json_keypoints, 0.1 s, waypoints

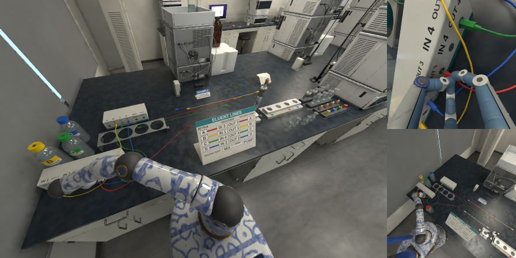R 481 540 51, 53 -6 -85, -84 12 -53, 0, tips 0 -1 137, 11 1 143, -10 3 143. Base. Camera 13 124 797, 62 -23 -75, -35 -94 0
{"arm": {"points": [417.6, 547.0, 152.3, 489.6, 539.0, 56.2, 472.9, 541.4, 45.5], "thumb": [0.0, -1.0, 136.6], "index": [10.7, 1.0, 143.4], "middle": [-9.9, 3.2, 143.0]}, "base": [0.0, 0.0, 0.000]}

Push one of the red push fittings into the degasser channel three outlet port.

{"arm": {"points": [419.8, 546.5, 152.2, 500.4, 537.5, 61.6, 467.3, 542.4, 40.3], "thumb": [0.0, 8.9, 129.9], "index": [-19.9, -11.5, 117.2], "middle": [18.6, -10.8, 118.1]}, "base": [0.1, -0.2, 0.000]}
